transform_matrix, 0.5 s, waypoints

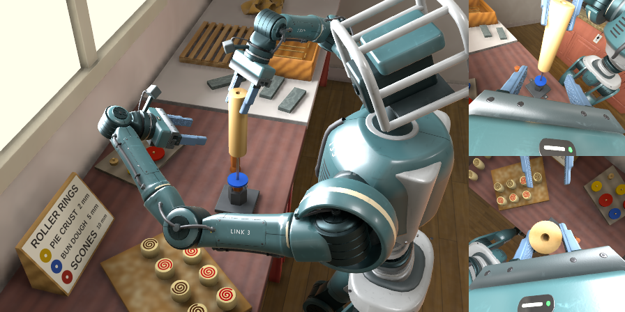R 411 -97 1193, 22 40 -89, 88 -47 1, 49. L 485 -3 1146, -55 -72 -43, -79 61 1, 75. Base. Camera -38 861 1917, 33 -69 -65, -90 -43 0
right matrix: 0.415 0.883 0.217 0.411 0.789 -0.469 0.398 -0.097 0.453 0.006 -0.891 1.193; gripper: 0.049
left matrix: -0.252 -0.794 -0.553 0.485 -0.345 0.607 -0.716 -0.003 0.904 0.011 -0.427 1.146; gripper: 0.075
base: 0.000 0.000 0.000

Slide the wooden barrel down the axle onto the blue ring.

right matrix: 0.418 0.883 0.215 0.410 0.788 -0.470 0.398 -0.097 0.452 0.004 -0.892 1.104; gripper: 0.037
